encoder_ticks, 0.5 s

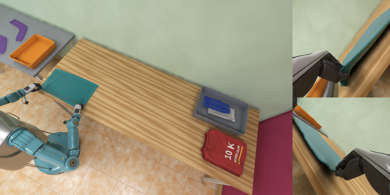R joints -6 54 -13 129 12 -28 35, 458 -240 42, 47 19 -86, 80 33 50, 0, tips 14 38 125, 22 51 126, 5 44 122. L joints 2 41 -29 134 -21 -55 46, 457 208 41, 52 6 -85, -84 19 -51, 0, tips 17 -35 125, 21 -49 125, 8 -49 127. Torso joints 262. Base. Camera 206 -881 1296, 43 12 -90, 41 -91 8
1980,2659,1896,3513,2188,1729,2442,0,14,38,125,22,51,126,5,44,122,2066,2509,1715,3577,1810,1425,2573,0,17,-35,125,21,-49,125,8,-49,127,262,0,0,2048

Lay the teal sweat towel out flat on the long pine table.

1980,2659,1896,3513,2188,1729,2442,61,15,7,124,21,87,125,4,81,126,2066,2510,1715,3577,1810,1425,2573,61,15,-6,125,22,-85,126,4,-82,126,262,0,0,2048
